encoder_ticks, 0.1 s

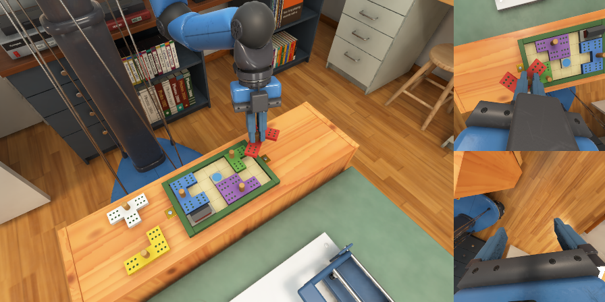R joints 26 22 89 0 -110 109, 512 -426 82, 1 0 -100, 71 -71 1, 94. L joints 6 7 109 9 -99 -27, 528 227 91, 30 -13 -95, -41 -91 -1, 12. Torso joints 790. Base. Camera 807 -5 530, -51 28 -81, 53 84 -5
2346,2293,3058,2053,801,3288,94,2116,2126,3286,2153,926,1736,12,790,0,0,2048

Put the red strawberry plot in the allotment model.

2345,2293,3057,2053,801,3288,94,2067,2126,3285,2194,898,1625,0,790,0,0,2048
